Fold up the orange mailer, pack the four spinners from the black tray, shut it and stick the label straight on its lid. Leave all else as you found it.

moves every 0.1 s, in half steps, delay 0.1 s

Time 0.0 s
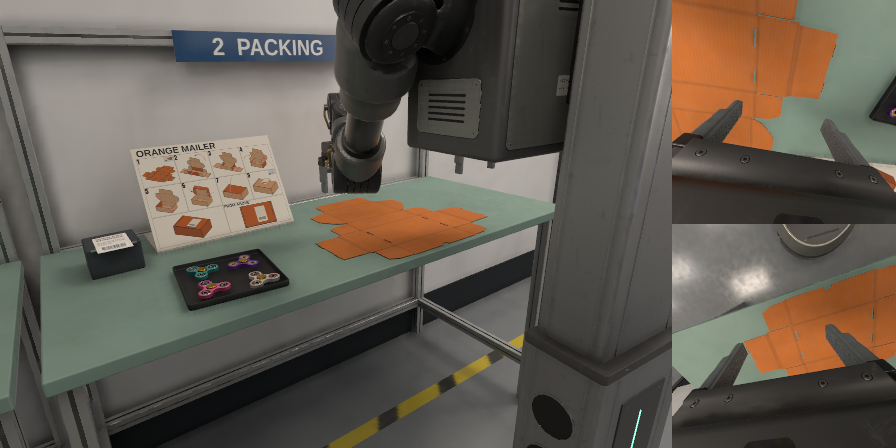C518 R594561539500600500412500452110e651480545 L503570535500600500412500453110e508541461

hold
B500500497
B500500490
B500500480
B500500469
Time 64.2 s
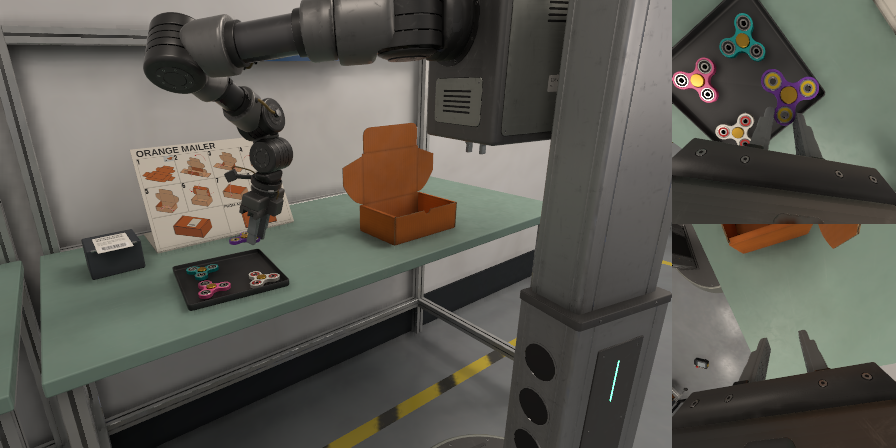C518 R608557584500600500446500584041e659457568 L450587489473595513542499591028e434486443

L628482549491520491500
L634488550491520491500e557496639
L635488548491520491500
L635488548491520491500e585488636
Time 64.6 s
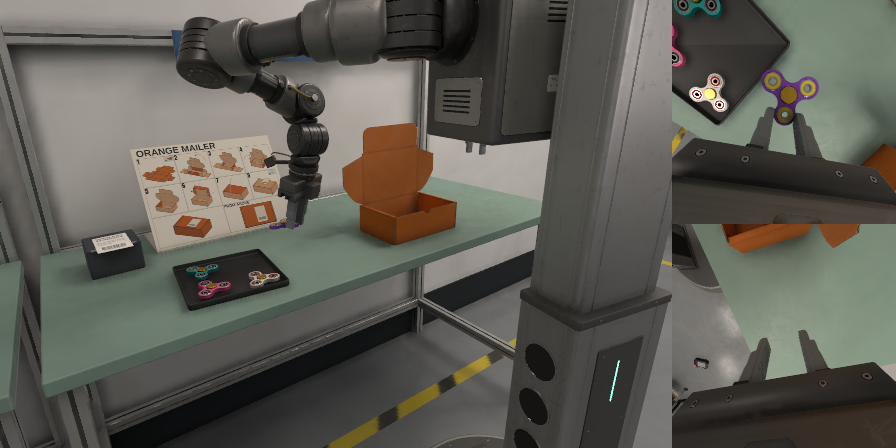C518 R608557584500600500446500584041e659457568 L475583499480597511554501584028e441485467

L634486550491520491500e588478627
L628488549493520490500e594480607
L623490552494518492500e593488593
L615492558497518495500
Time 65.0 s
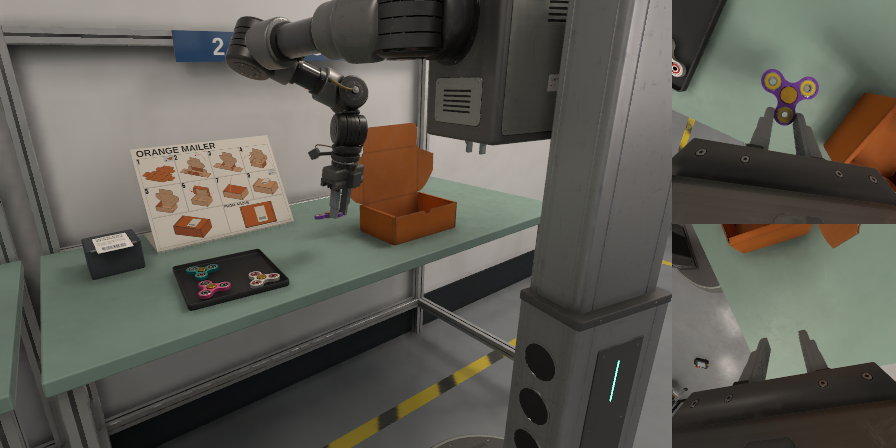C518 R608557584500600500446500584041e659457568 L502580509487599508565502576028e459482493

L608496568502516499500
L602500577507514503500e609496570
R500500500 L596502586511512505500e616478567
L592502591512512506500e616484555
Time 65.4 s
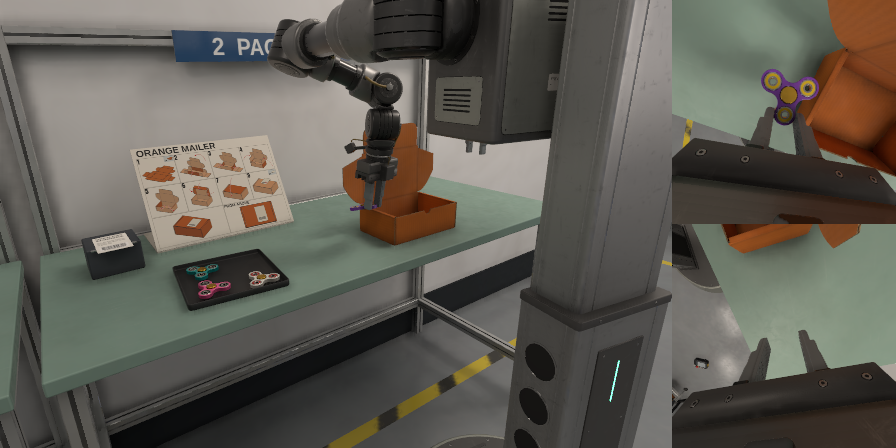C518 R608557584500600500446500584041e659457568 L524580522489599509573502568028e480481509

Re498500501 L589500594512512506500e609496543
Re498500501 L587502590512512506500e605508533
L585504592513514508500e607510527
L585506592513514508500e600520520
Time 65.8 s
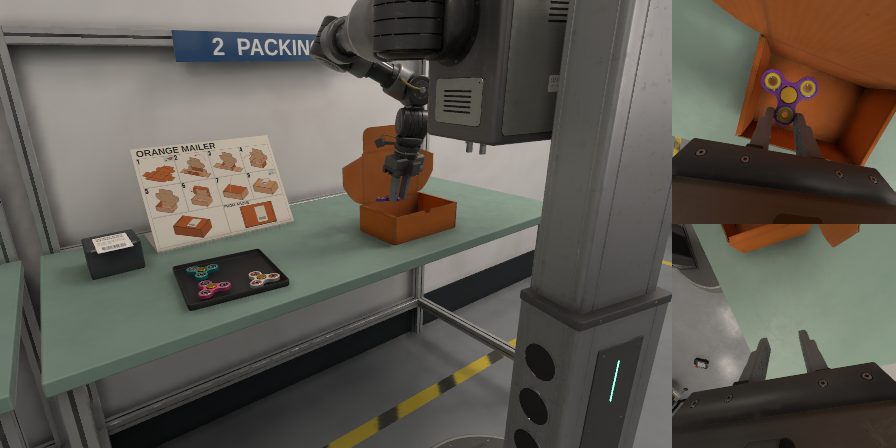C518 R608557584500600500446500584041e659457568 L542580541485597517579501562028e503479518

L579502586512512506500
L551500554
L521500522
hold
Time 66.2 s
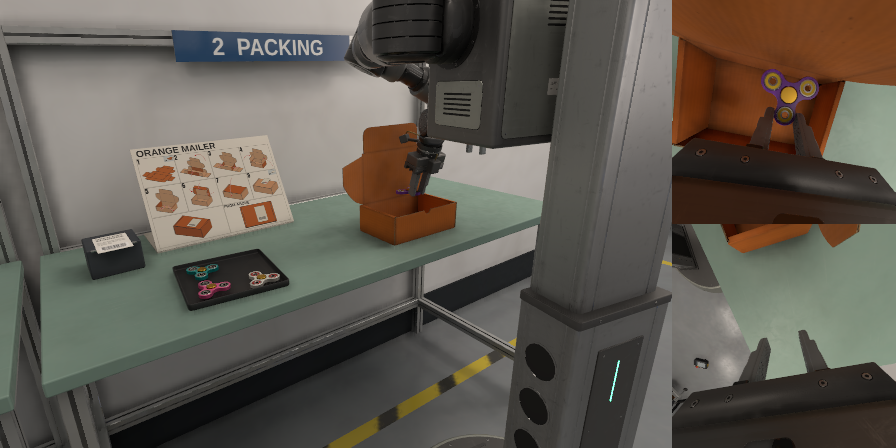C518 R608557584500600500446500584041e659458568 L558581557483595525583501555028e521483521

hold
hold
hold
L503538500501502502500
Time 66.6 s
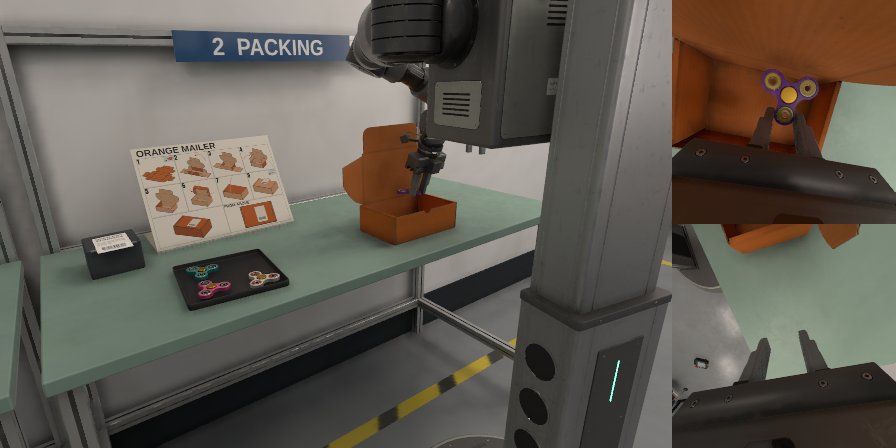C518 R608557584500600500446500584041e659458568 L557581557483595525583500555028e521483521

L502576499e508568494
L499594498e505590489
L497588502e500586486
L493570505e500572486
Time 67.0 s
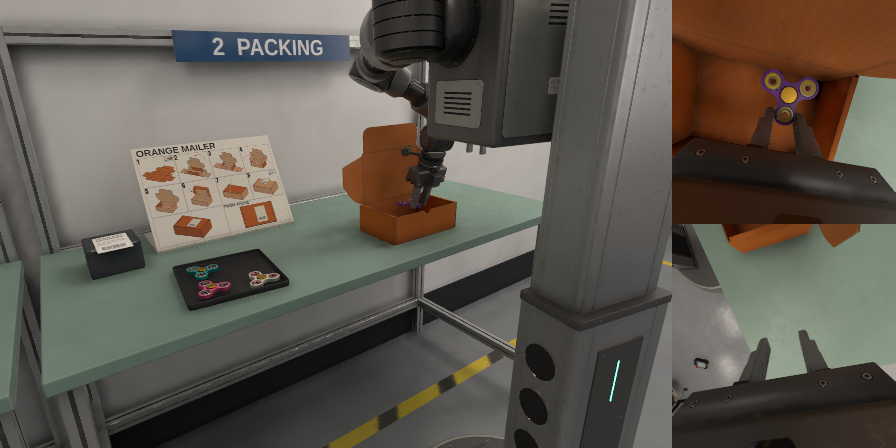C518 R608557584500600500446500584041e659458568 L558593557483595526584501554028e523494520

L495550506
L496524505
L498508501500500500514
hold
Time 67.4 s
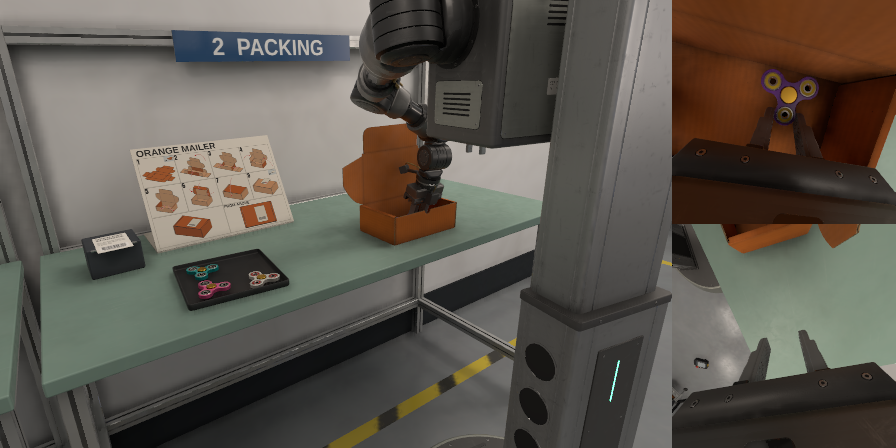C518 R608557584500600500446500584041e659458568 L557604558483595526584500555028e523504518

hold
hold
hold
hold
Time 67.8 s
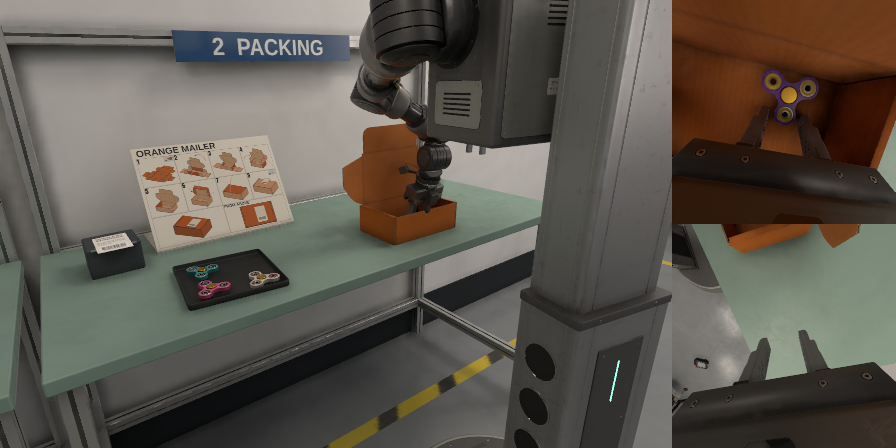C518 R608557584500600500446500584041e659458568 L557604558483595526584500555042e523504518

L502496499
L502480499
L502456496
L503424493
L505400489
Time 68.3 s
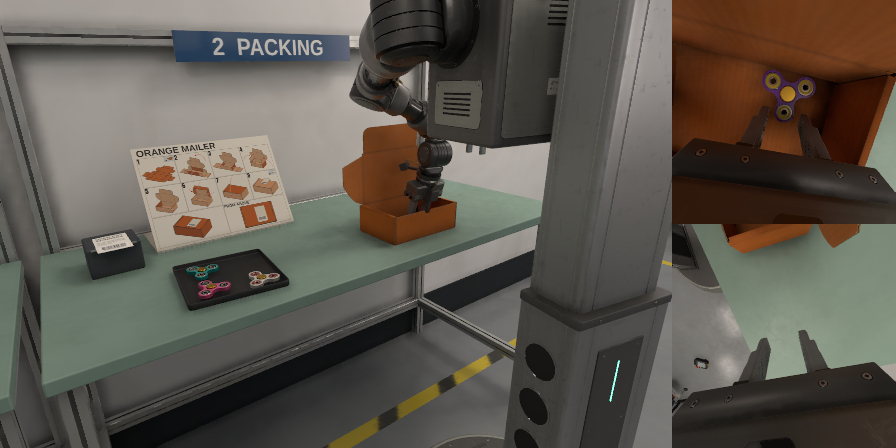C518 R608557584500600500446500584041e659458568 L557600558483595526584500555042e522502519

L498396484499498498500e478420511
L483408473499494498500e476412507
L452442446493486497500e454418501
L425476419488476494500e431438493
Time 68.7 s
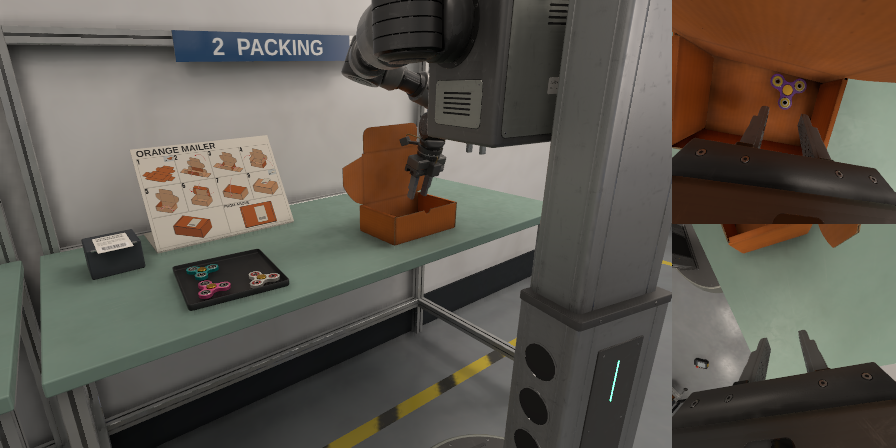C518 R608557584500600500446500584041e659458568 L556581555483595526583499556042e517487521

Re502500499 L406500403487472492500e410460483
L397504397487470492500e398476474
L398506396484470492500
L400504397484470492500
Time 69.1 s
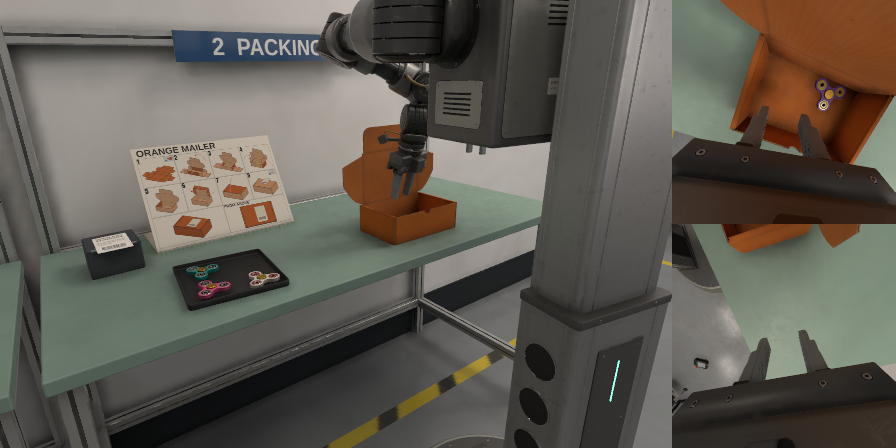C518 R608557584500600500446500584041e659458568 L539578537484597516572500569042e501477518

L400506397487470492500
L398508398488468494500
Re500500500 L395510401493464500500e401504438
L393512405497458507500e417506442
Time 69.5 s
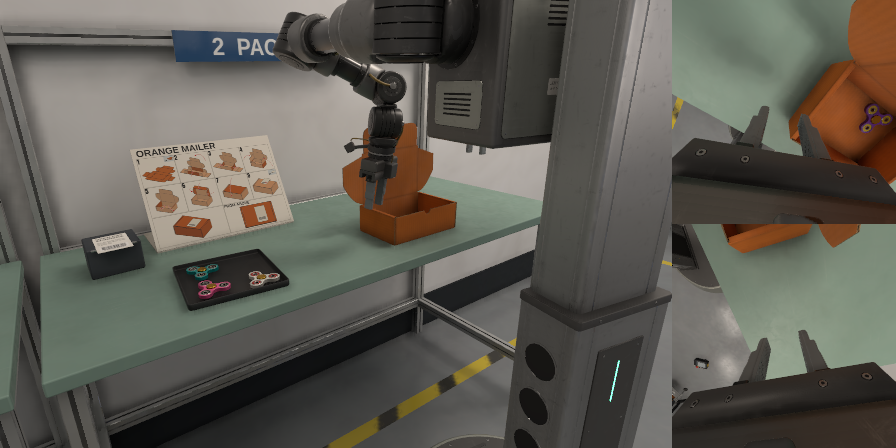C518 R608557584500600500446500584041e659458568 L519579517488599505556503583042e477478507

L392514407503456510500e423506440
L393514409504454512500
L391514409504454512500
L389516410504456512497
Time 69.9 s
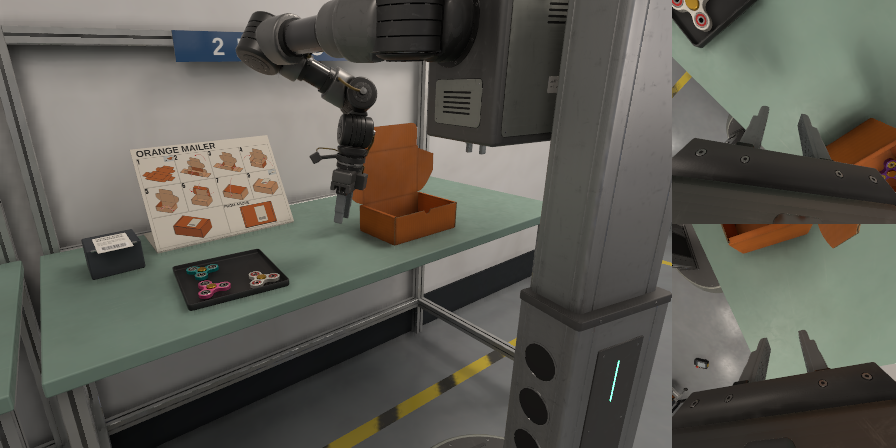C518 R608557584500600500446500584041e659457568 L497581498481598501528504596042e460479494

L389516410504456512497
L392516410504456512500e430508395
L392514410504456512500e435502384
L398512416504458512500e444500383
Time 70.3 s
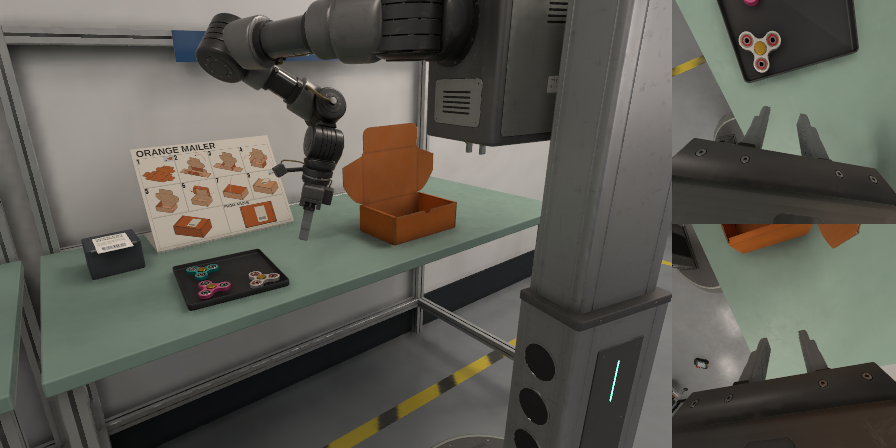C518 R608557584500600500446500584041e659457568 L475585480474597497497503600039e445482474

L435508443503472508500
L473504475
hold
hold
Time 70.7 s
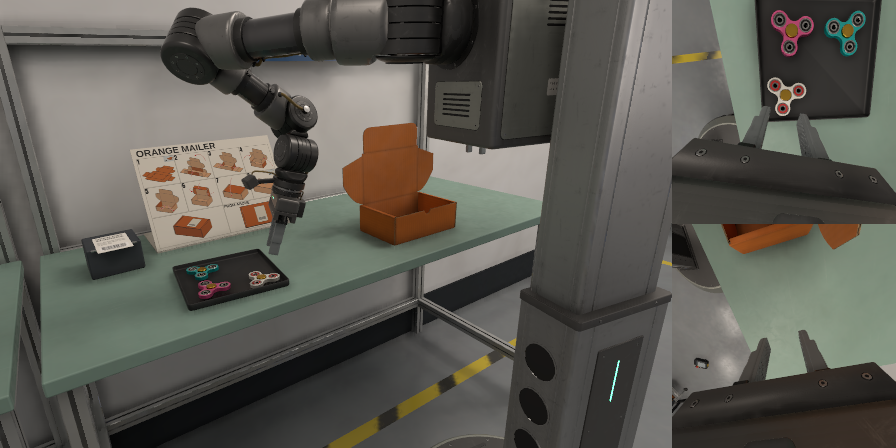C518 R608557584500600500446500584041e659458568 L461587468470595493477500597039e437482457

hold
hold
L500532500e500532497
L501564502e504562495
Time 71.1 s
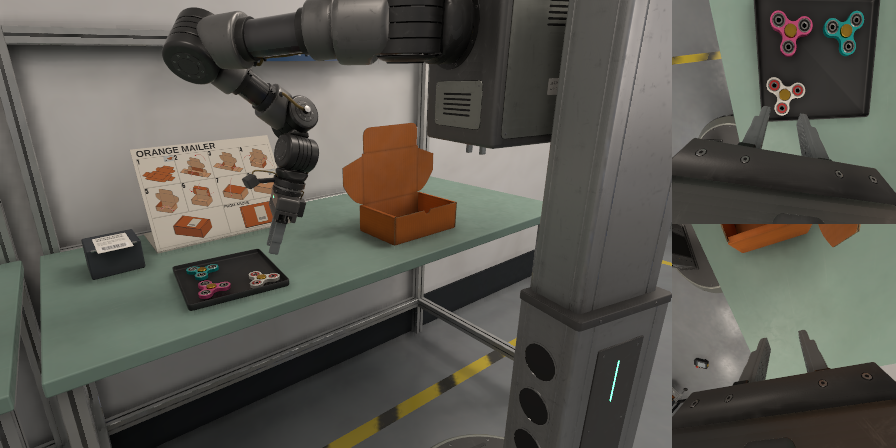C518 R608557584500600500446500584041e659458568 L461587468470595493477500597039e437482457

L501574502500498500500e505572489
L500564503e506564484
L500548500e503546483
L500534497e505532489
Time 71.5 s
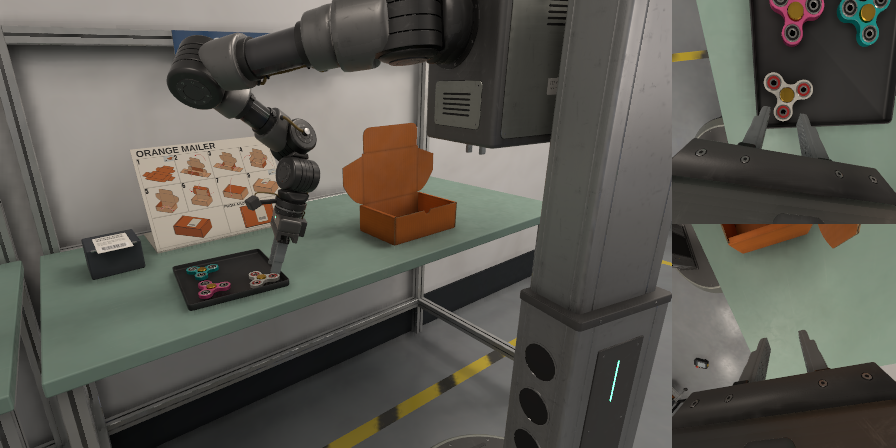C518 R608557584500600500446500584041e659458568 L461600469470595492476500597039e438495455

Le501516492
L500506500
hold
L500500500
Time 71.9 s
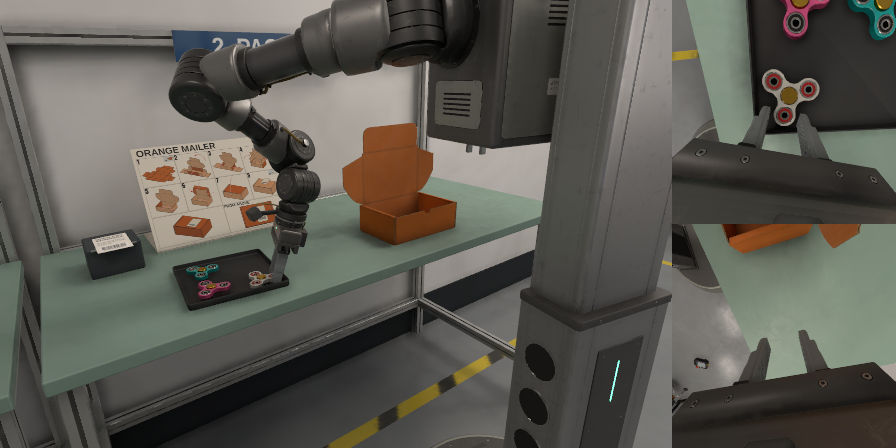C518 R608557584500600500446500584041e659458568 L461604468470595493476500597039e438499454

hold
L500498500500500500461
hold
hold
hold
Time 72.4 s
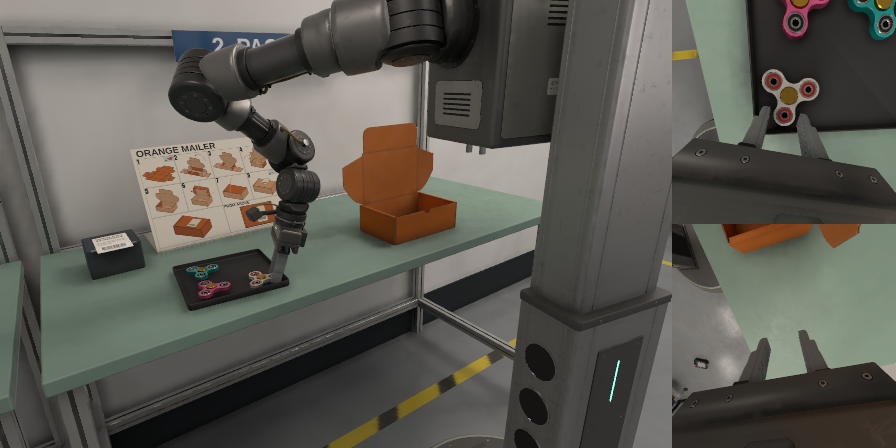C518 R608557584500600500446500584041e659458568 L461604468470595493476500597033e438499454

hold
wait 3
L500476500
L503450500
L505424504
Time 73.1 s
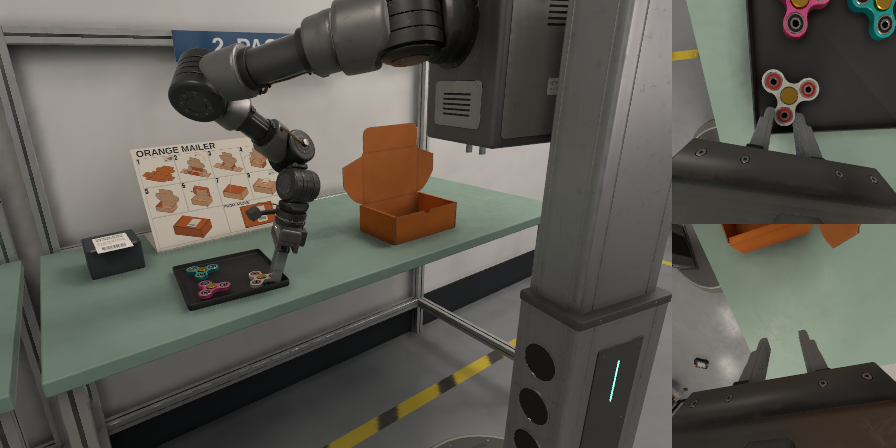C518 R608557584500600500446500584041e659458568 L461603468470595493476500597028e438498454

L515414511500504500500e498444521
L543426536498518497500e516438570
L574450563495532493500e540456611
L598470582493542490500e564462638
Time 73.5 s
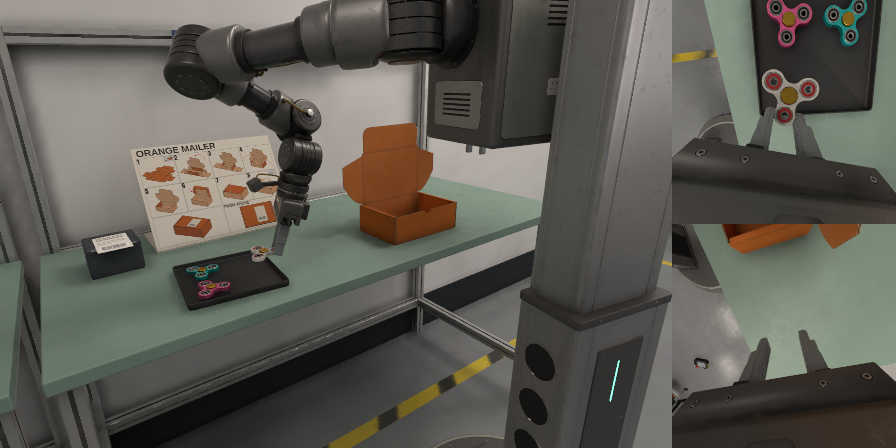C518 R608557584500600500446500584041e659458568 L465587471471596495481500598028e438488458

L608482590493546487500e572468633
L612486592495546489500
L612486587495546489500
L612484587496546488500
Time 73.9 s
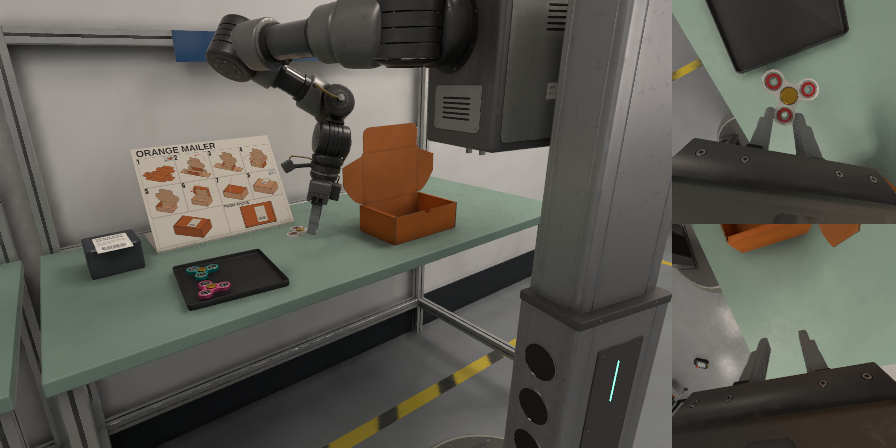C518 R608558584500600500446500584041e659459567 L486583489477597498512504599028e452482485

L609488587495544486500
L606490589496544488500e569490562
L602492592497546490500e572492559
L596496596505544497500e585494560
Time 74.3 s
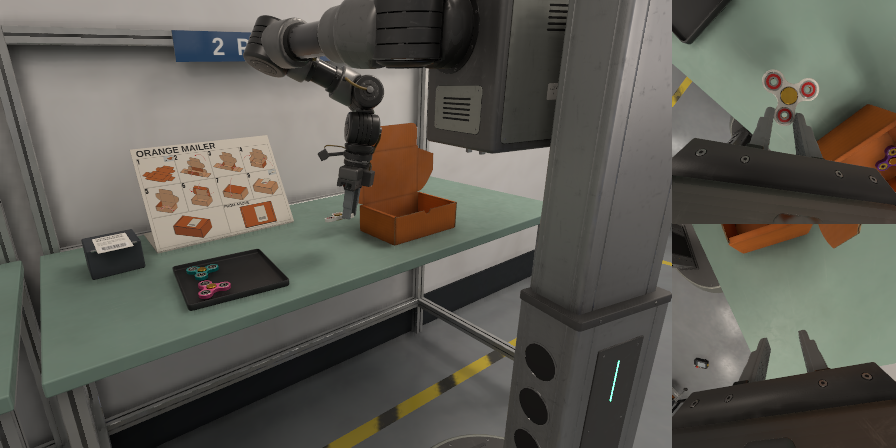C518 R608557584500600500446500584041e659458568 L508580507485599501543506590028e467480500

L590502598512542503500
L584500604517540510500
L580504605518540512500
L578506606520540510500
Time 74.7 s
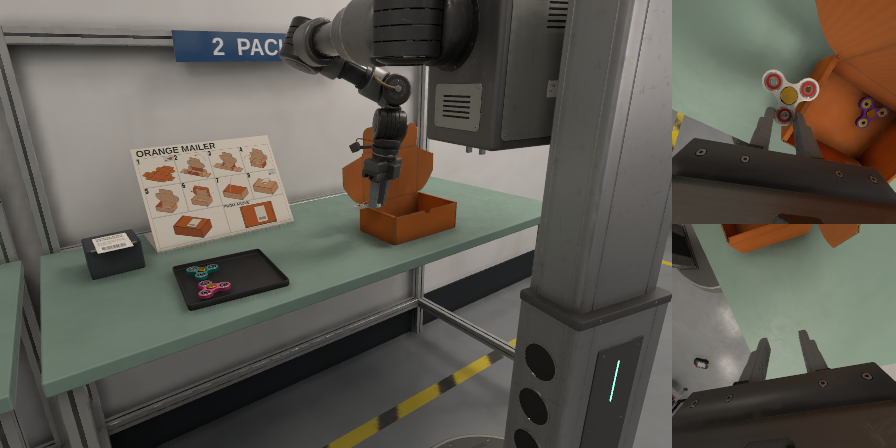C518 R608557584500600500446500584041e659458568 L526580527485598510568502574028e486480512

Re501500502 L570506598519538509500e585504530
L544502562513524508500
L516500526507510503500
hold
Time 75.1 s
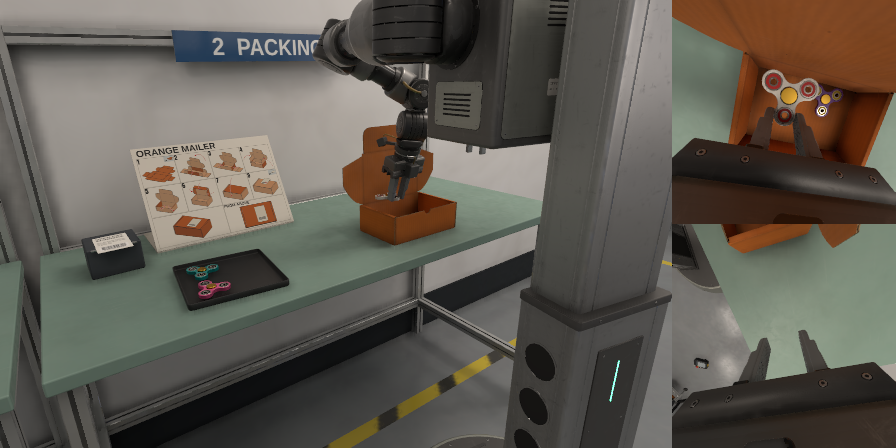C518 R608557584500600500446500584041e659458568 L540581545483595525583501555028e503481518

hold
hold
L500500500
L502506499
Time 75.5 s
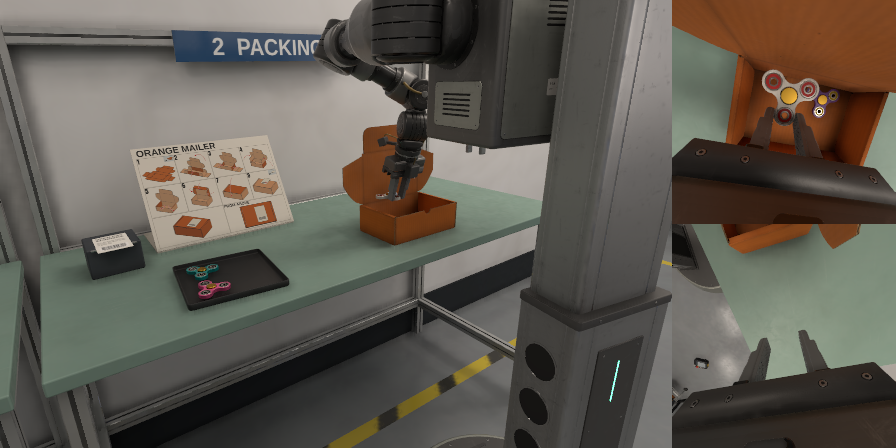C518 R608557584500600500446500584041e659458568 L540581545484595526584500554028e503481518

L500538500
L497574500
L497592500
L497588502
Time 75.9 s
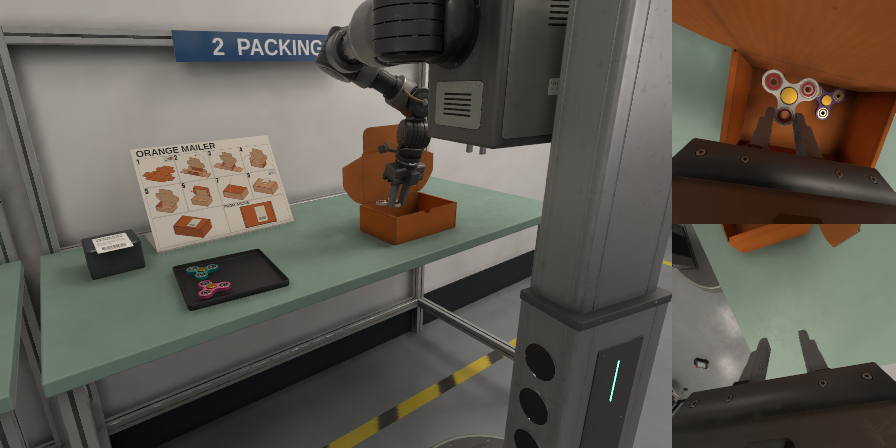C518 R608557584500600500446500584041e659458568 L540588546483595525584500555028e503487518

L496568505
L495546506
L498522504
L498508501501500502515
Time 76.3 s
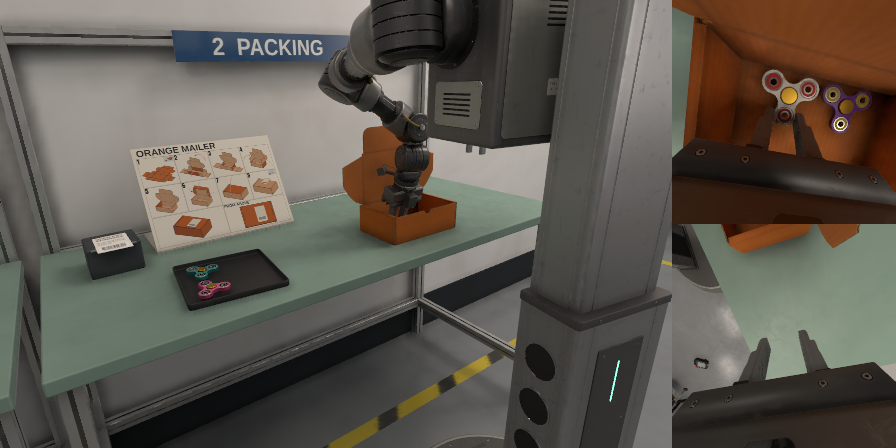C518 R608557584500600500446500584041e659458568 L539603547483595526584500554028e505498517

L498500501501500502514
hold
hold
L502496499
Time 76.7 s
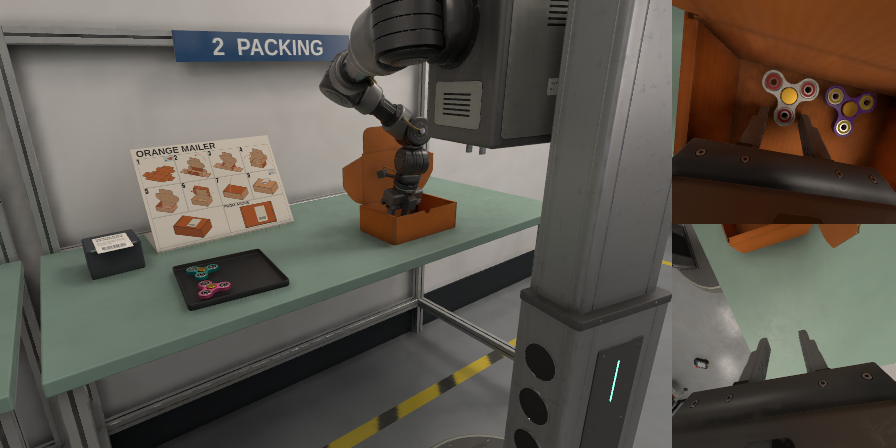C518 R608557584500600500446500584041e659458568 L539604547483595526584500555042e505499517

L500478497
L502454496e495460506
L504422495e491436509
L505400489e489420508
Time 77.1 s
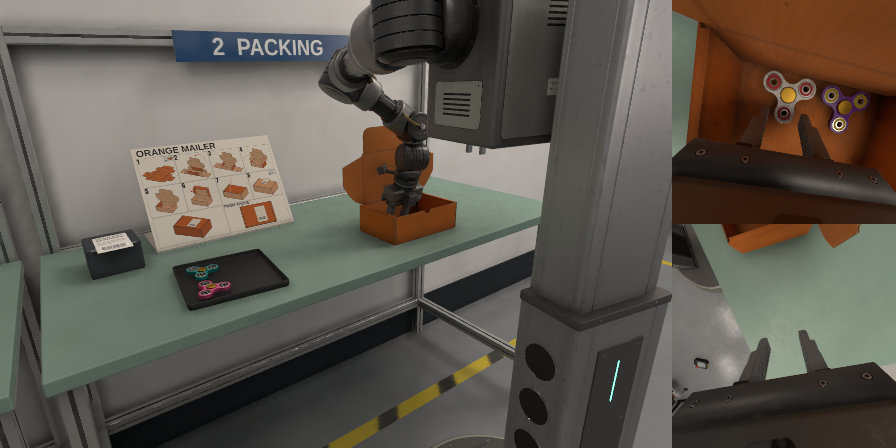C518 R608557584500600500446500584041e659458568 L539600547483595526584500555042e505496517

L498396480496500498500
L484410464493502497500
L456446435484506492500
L432480408476512487500
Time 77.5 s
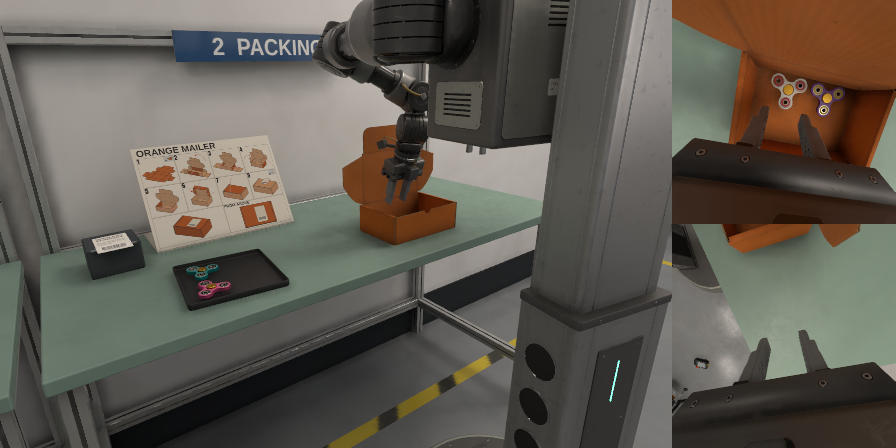C518 R608557584500600500446500584041e659458568 L539581543484596525584500554042e500481518

L415502391471514484500
L409506390471514484500e370500428
L401508396475512486500e376500419
L396508410480512490500e384500410
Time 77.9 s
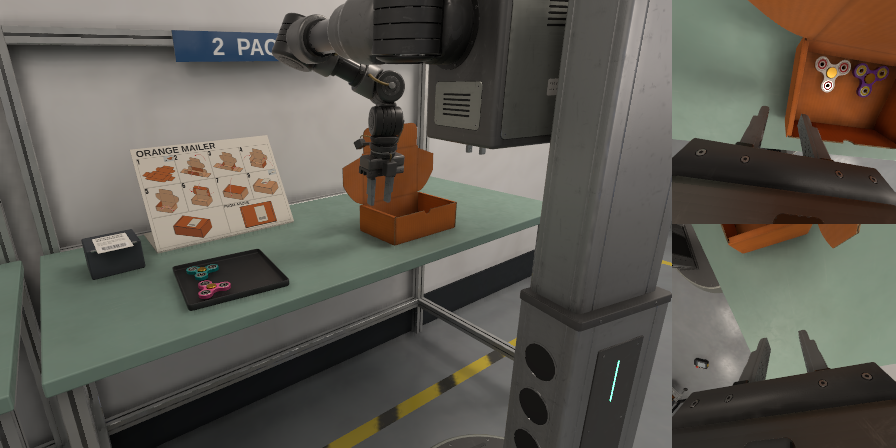C518 R608557584500600500446500584041e659458568 L523579523495599509589500546042e476478507

L385510422488510494500e389502400
L379510434496508498500e399500393
L374512440499508498500e409500386
L369512444500510500500e416502376
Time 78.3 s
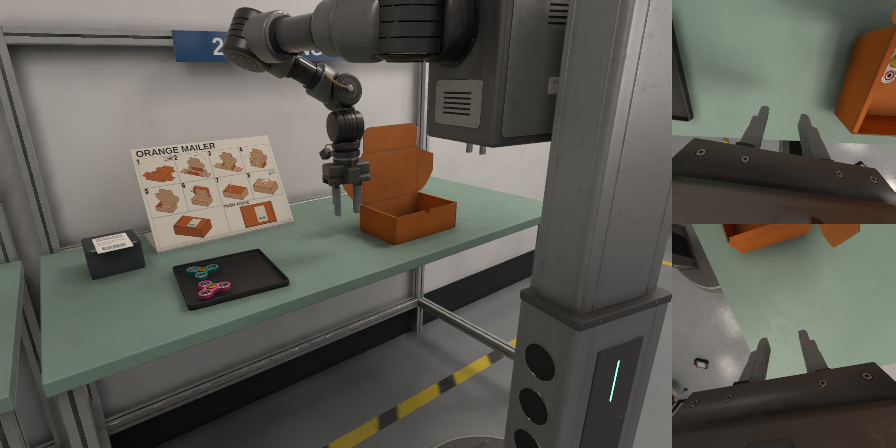C518 R608557584500600500446500584041e659458568 L501580507500600500592500540042e454478487

L370510445500510500500e422514364
L371510447498508501500e438516365
L370510445498508501500e453508372
Re500498500 L371510447501510502500e466512377
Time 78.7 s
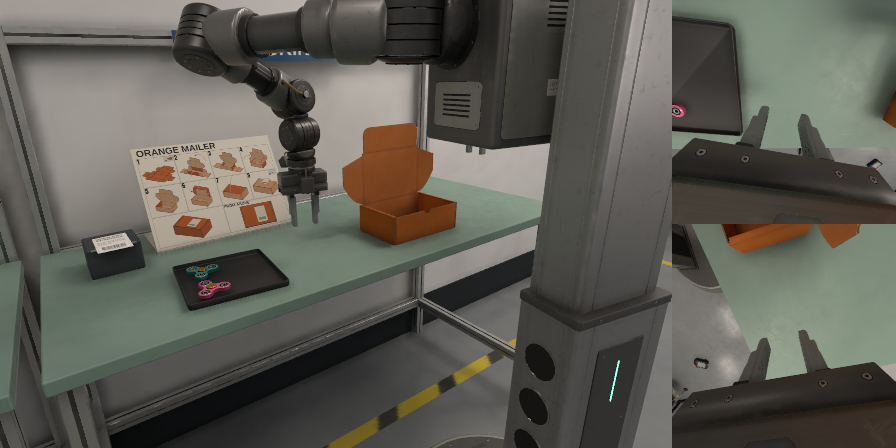C518 R608557584500600500446500584041e659458568 L475583496500600500594500534042e438480460

L370512448501510502500e475512383
L371512447500508500500
L370510445500508500500
L371510447501510502500
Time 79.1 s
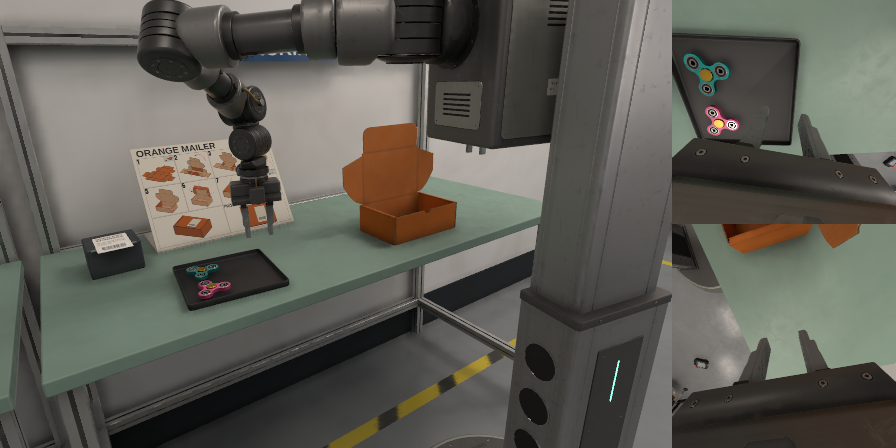C518 R608557584500600500446500584041e659458568 L448585485501600500596499528042e433482437

L371510447500510503500
L381510450500508503500
L421506468
L466502487
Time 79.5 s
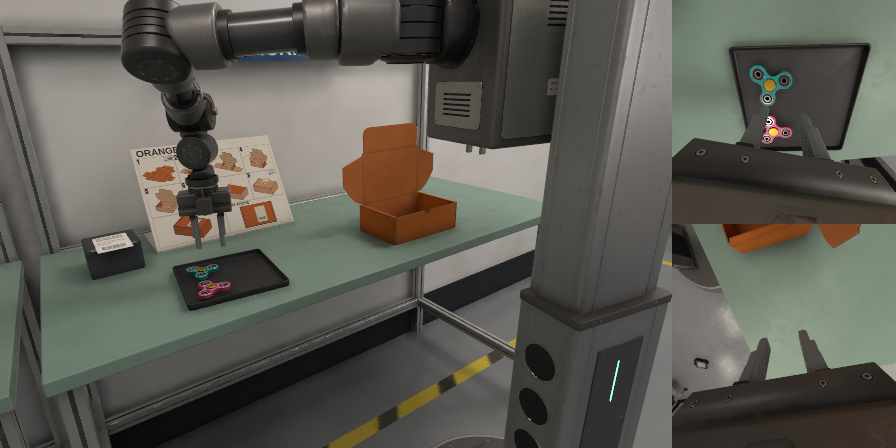C518 R608557584500600500446500584041e659458568 L423587474500600500598500522042e432483425

hold
hold
hold
hold
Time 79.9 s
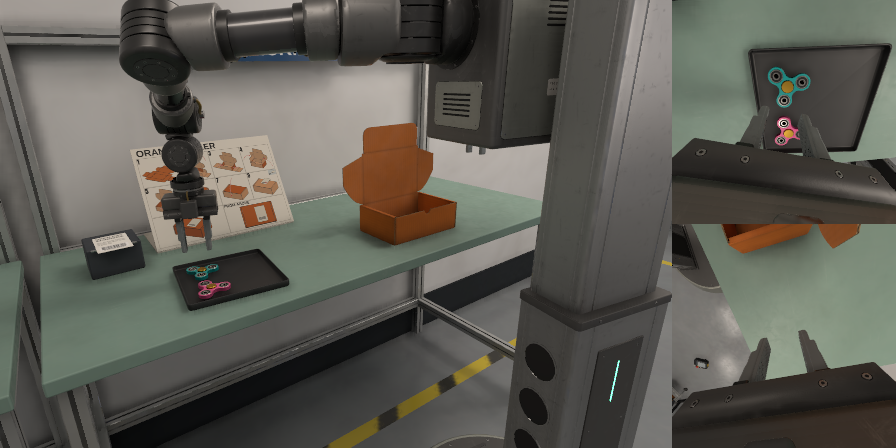C518 R608557584500600500446500584041e659458568 L418587473500600500598500521042e432483424

L503534498
L505564497
L504574495499502498500
L502564499
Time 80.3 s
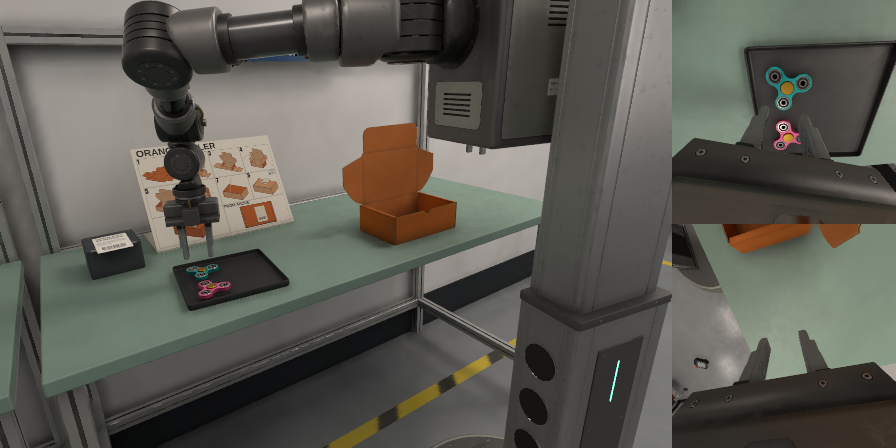C518 R608557584500600500446500584041e659458568 L419593472500600500598500522042e432485426

L502548499
L502534499
L500516500
L500506500
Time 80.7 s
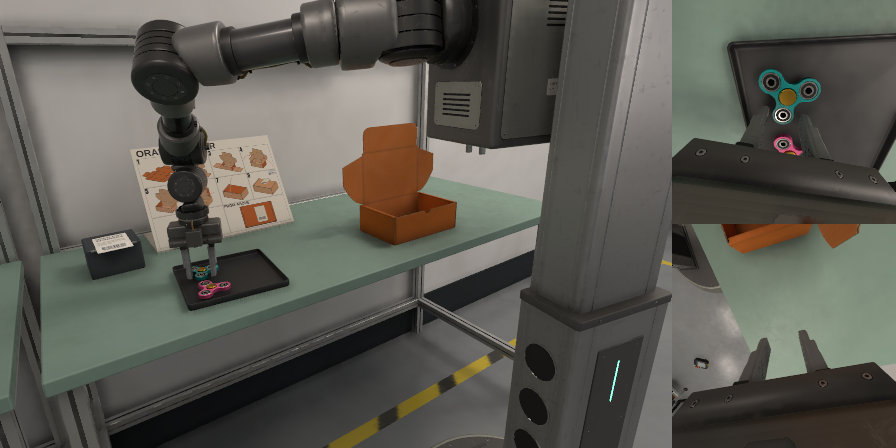C518 R608557584500600500446500584041e659458568 L419604472500600499598500521042e433491431

hold
hold
L500498500501500502460
L500498500501500502460
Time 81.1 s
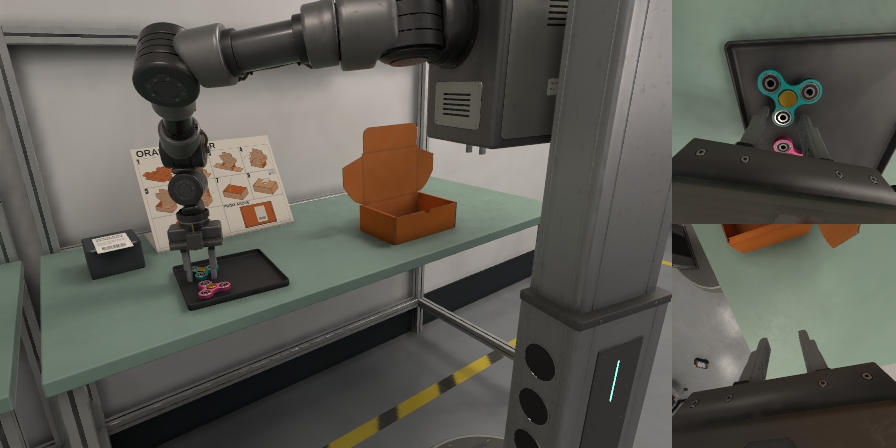C518 R608557584500600500446500584041e659458568 L419605472500600500598500521042e433491431

L500500500500500500460
L501500502500500500465
hold
hold
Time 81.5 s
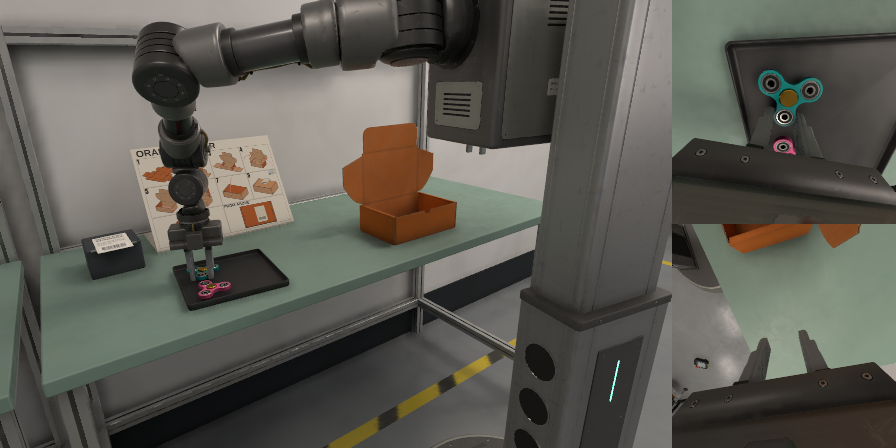C518 R608557584500600500446500584041e659458568 L419605472500600500598500521028e433491431

hold
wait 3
L500476500
L500450500
L506422501
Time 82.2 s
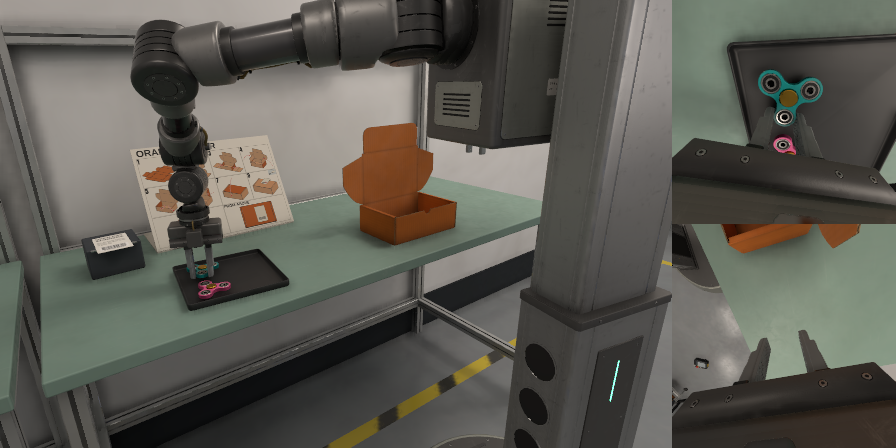C518 R608557584500600500446500584041e659458568 L419602472500600500598500521028e433490430

L518412504499498498500
L552426522499496498500
L588452538499494498500
L616474550500492500500
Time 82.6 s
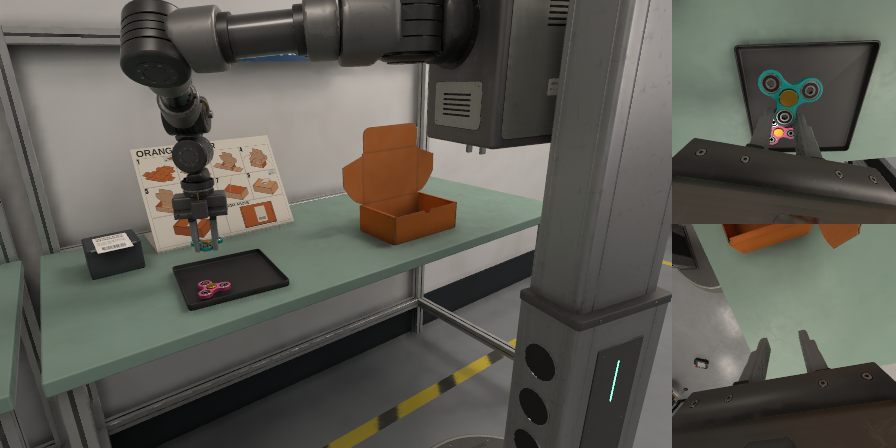C518 R608557584500600500446500584041e659458568 L426587475500600500597500522028e432484424

L627486554500490500500e501496556
L633490555499490498500e504500578
L633490555499492498500e508502590
L632490554499492498500e515506600
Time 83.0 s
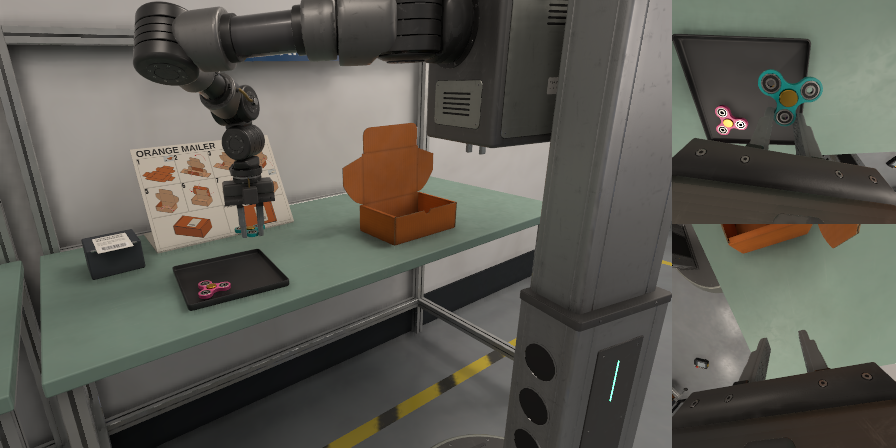C518 R608557584500600500446500584041e659458568 L451584486500600500596500529028e432483435

L629490553500492500500e522502610
L630490555500490500500e533502622
L630490555500490500500e545504628
L633490555499490498500e559510630
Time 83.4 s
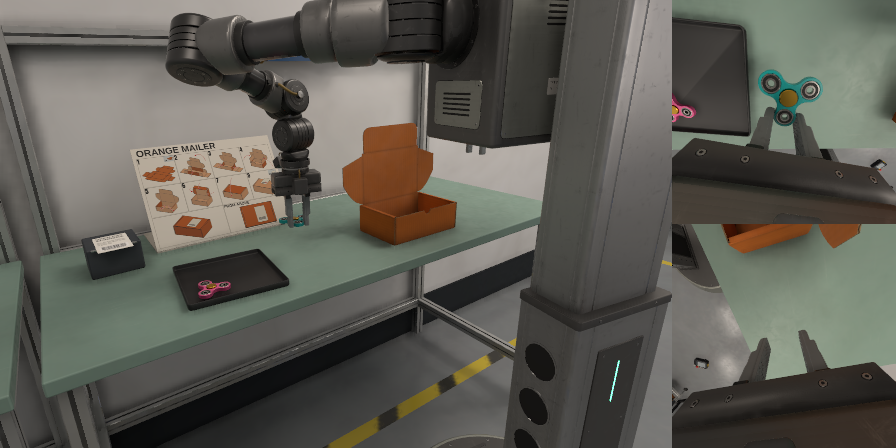C518 R608557584500600500446500584041e659458568 L477582497499600500594500535028e437484457

L632490554499492498500e569506628
L627490554500492500500e577504622
L624492554502492499500e591496617
L621494556502490499500e602482612
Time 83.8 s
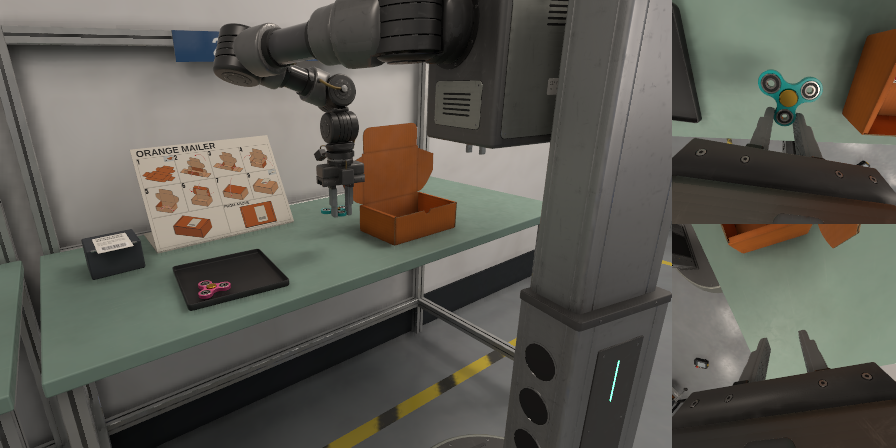C518 R608557584500600500446500584041e659458568 L504580508500600500592500540028e451485483

L619496560502490499500e606484601
L617500561500492500500
L615502565500492500500
L611504566500492500500
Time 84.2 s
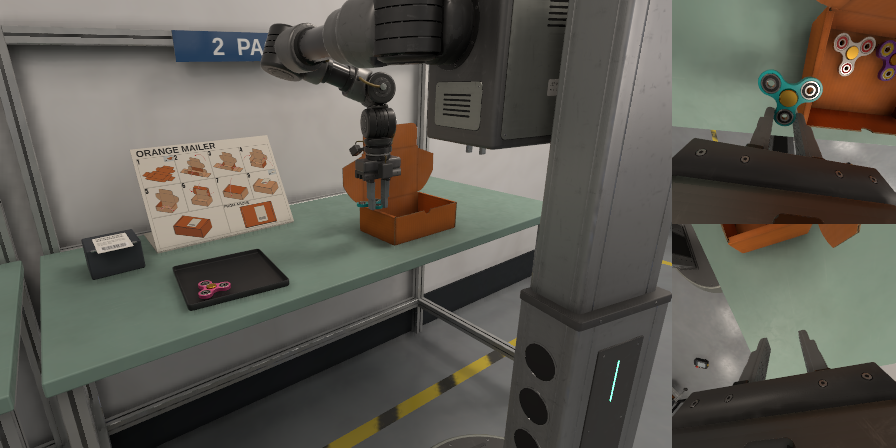C518 R608557584500600500446500584041e659458568 L528580520500600500589500546028e472484504

L609504567502492499500
L608506565502492499500
L606506567502492499500
L605506565500492500500e615504531
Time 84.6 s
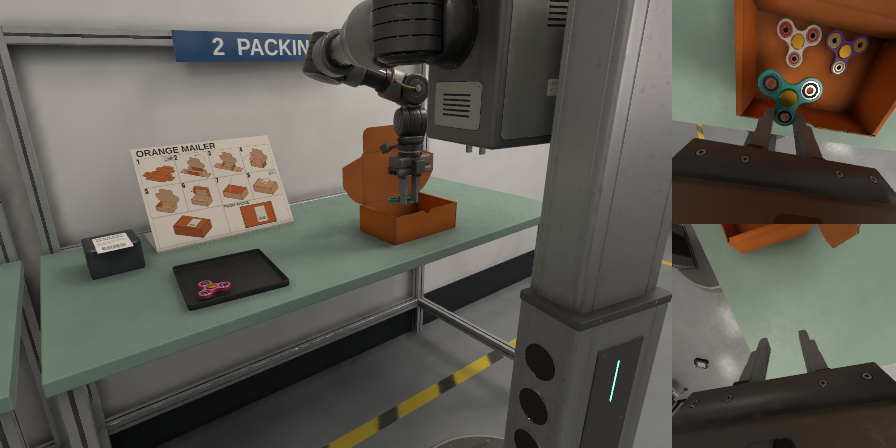C518 R608557584500600500446500584041e659458568 L550581534500600500586500551028e495487516

L599504562500494500500
L563502541503496500500
L525500514
hold
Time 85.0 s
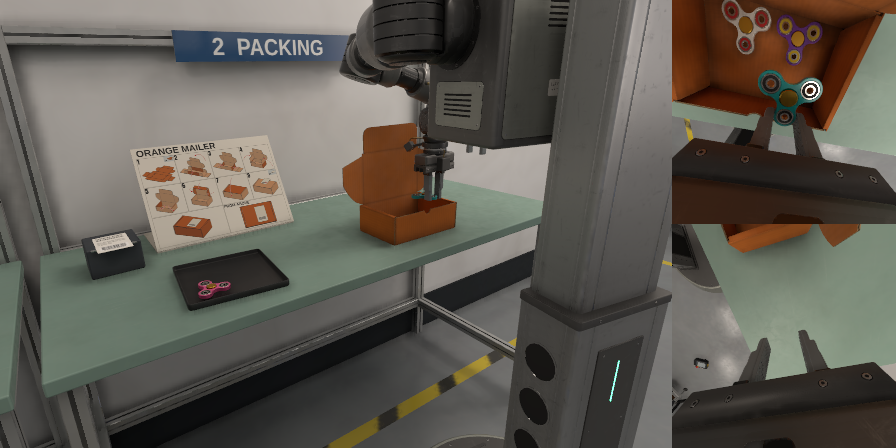C518 R608557584500600500446500584041e659458568 L567582544500600500584500554028e516488521

hold
hold
hold
hold
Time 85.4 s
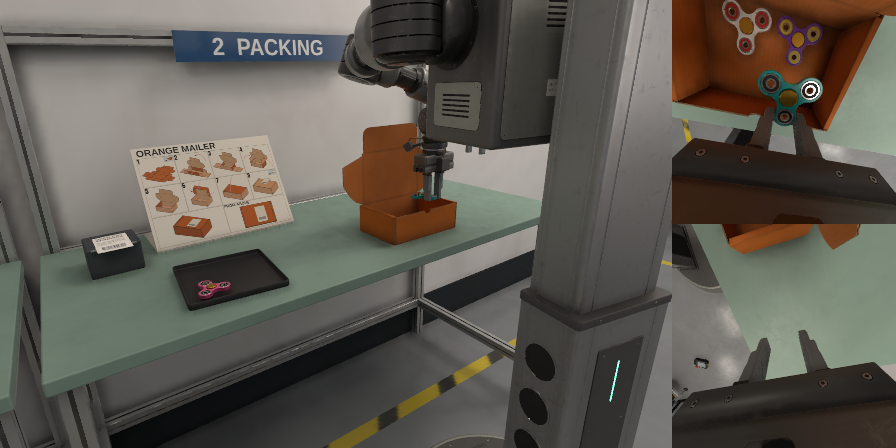C518 R608557584500600500446500584041e659458568 L566582544500600500584500554028e516488520

L501500502
hold
hold
hold
